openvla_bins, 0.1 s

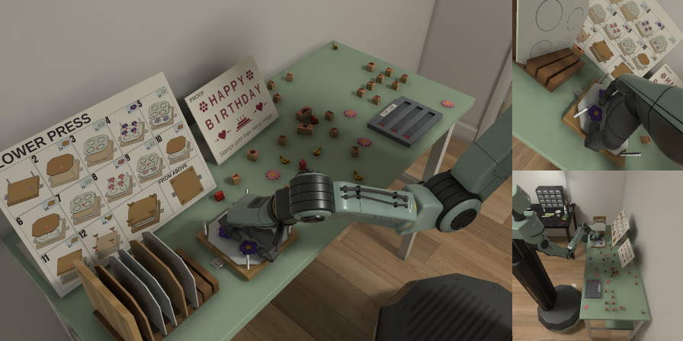R -13 161 990, 2 69 73, -80 -43 43, 26, tips 22 24 129, 22 87 131, 8 53 86, -14 48 77. Base. Camera 823, -1 -72 -69

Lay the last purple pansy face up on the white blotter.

130 125 126 128 128 128 59 128 128 128 128 128 127 128 128 128 128 128 128 128 128 128
